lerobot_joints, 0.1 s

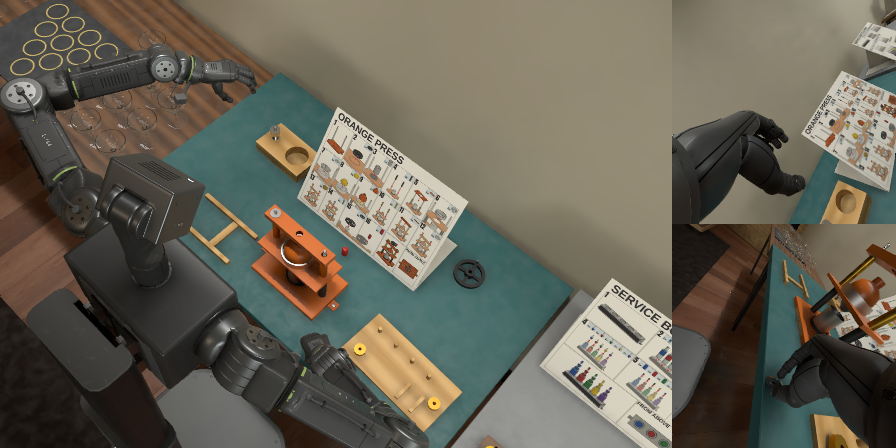R joints 47 69 -106 125 20 -22 26, 298 -174 28, 0 0 -100, 45 89 0, 2, tips 13 29 104, 14 51 105, 5 37 61, -9 34 55, -18 33 50. L joints 119 83 -117 109 113 -28 -22, 560 312 376, 35 -25 -90, -74 52 -43, 48, tips 12 -9 105, 17 -70 106, 3 -70 106, -11 -70 102, -23 -72 92. Torso joints 800. Base. Camera -141 -567 1622, 41 32 -85, 68 -73 5
{"right_j1.pos": 46.9, "right_j2.pos": 69.0, "right_j3.pos": -105.9, "right_j4.pos": 124.7, "right_j5.pos": 19.5, "right_j6.pos": -22.3, "right_j7.pos": 25.6, "right_grip.pos": 3, "right_thumb_x.pos": 13.2, "right_thumb_y.pos": 28.9, "right_thumb_z.pos": 103.9, "right_index_x.pos": 13.6, "right_index_y.pos": 50.9, "right_index_z.pos": 104.6, "right_middle_x.pos": 5.5, "right_middle_y.pos": 36.7, "right_middle_z.pos": 61.4, "right_ring_x.pos": -8.6, "right_ring_y.pos": 34.1, "right_ring_z.pos": 54.7, "right_little_x.pos": -17.8, "right_little_y.pos": 32.8, "right_little_z.pos": 49.6, "left_j1.pos": 118.6, "left_j2.pos": 83.0, "left_j3.pos": -117.2, "left_j4.pos": 108.5, "left_j5.pos": 112.6, "left_j6.pos": -28.5, "left_j7.pos": -22.2, "left_grip.pos": 60, "left_thumb_x.pos": 12.4, "left_thumb_y.pos": -9.1, "left_thumb_z.pos": 104.5, "left_index_x.pos": 17.5, "left_index_y.pos": -69.9, "left_index_z.pos": 105.7, "left_middle_x.pos": 3.2, "left_middle_y.pos": -69.8, "left_middle_z.pos": 105.6, "left_ring_x.pos": -10.6, "left_ring_y.pos": -69.6, "left_ring_z.pos": 102.3, "left_little_x.pos": -23.1, "left_little_y.pos": -72.0, "left_little_z.pos": 91.9, "t1.pos": 799.6, "forward.pos": 0.0, "left.pos": 0.0, "turn_left.pos": 0.0}

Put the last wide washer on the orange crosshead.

{"right_j1.pos": 46.6, "right_j2.pos": 68.8, "right_j3.pos": -105.8, "right_j4.pos": 124.4, "right_j5.pos": 19.4, "right_j6.pos": -22.2, "right_j7.pos": 25.6, "right_grip.pos": 8, "right_thumb_x.pos": 12.2, "right_thumb_y.pos": 25.3, "right_thumb_z.pos": 104.7, "right_index_x.pos": 12.7, "right_index_y.pos": 53.4, "right_index_z.pos": 105.4, "right_middle_x.pos": 5.4, "right_middle_y.pos": 36.3, "right_middle_z.pos": 61.8, "right_ring_x.pos": -8.6, "right_ring_y.pos": 34.1, "right_ring_z.pos": 55.4, "right_little_x.pos": -17.6, "right_little_y.pos": 33.6, "right_little_z.pos": 49.9, "left_j1.pos": 118.6, "left_j2.pos": 83.0, "left_j3.pos": -117.2, "left_j4.pos": 108.5, "left_j5.pos": 112.6, "left_j6.pos": -28.5, "left_j7.pos": -22.2, "left_grip.pos": 60, "left_thumb_x.pos": 12.5, "left_thumb_y.pos": -9.3, "left_thumb_z.pos": 104.6, "left_index_x.pos": 17.5, "left_index_y.pos": -70.4, "left_index_z.pos": 105.7, "left_middle_x.pos": 3.2, "left_middle_y.pos": -70.6, "left_middle_z.pos": 105.6, "left_ring_x.pos": -10.6, "left_ring_y.pos": -70.4, "left_ring_z.pos": 102.3, "left_little_x.pos": -23.1, "left_little_y.pos": -72.0, "left_little_z.pos": 91.6, "t1.pos": 799.6, "forward.pos": 0.0, "left.pos": 0.1, "turn_left.pos": 0.0}
